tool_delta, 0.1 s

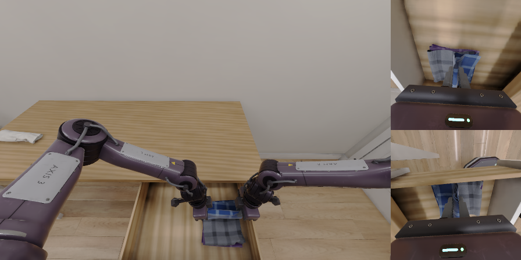R 190 695 193, -12 99 -5, 0 -5 -100, 13. L 42 695 194, 25 97 -5, 0 5 100, 12. Base. Head 0 45. Camera 1481, 0 71 70, 100 0 0

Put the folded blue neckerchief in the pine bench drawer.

R504531533498500500494 L508469532501499500494 B500500500 E500500
